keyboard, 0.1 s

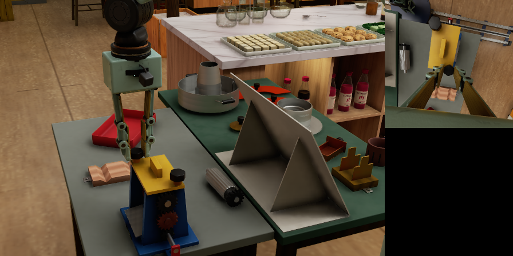R -134 552 1041, 0 100 0, -92 0 -39, 34. Base. Camera 756, 0 43 90, 100 -1 0

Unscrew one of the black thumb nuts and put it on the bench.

> q9 x13
